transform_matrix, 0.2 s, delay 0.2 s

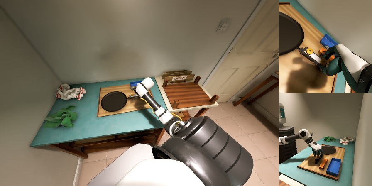R 496 -408 877, 1 1 -100, 94 -35 0, 32, tips 15 23 124, 23 70 125, 7 70 125, -10 40 65, -22 39 59. Base. Head -38 47. Camera 60 -54 1493, 53 -42 -74, -62 -79 1
matrix: 0.347 0.938 0.007 0.496 0.938 -0.347 0.009 -0.408 0.011 0.004 -1.000 0.877; gripper: 0.032; thumb: 0.015 0.023 0.124; index: 0.023 0.070 0.125; middle: 0.007 0.070 0.125; ring: -0.010 0.040 0.065; little: -0.022 0.039 0.059
base: 0.000 0.000 0.000
head: -0.667 0.817

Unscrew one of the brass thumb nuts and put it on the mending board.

matrix: 0.962 0.273 -0.001 0.497 0.273 -0.962 0.005 -0.408 0.000 -0.005 -1.000 0.877; thumb: 0.015 0.024 0.124; index: 0.023 0.069 0.125
head: -0.665 0.816
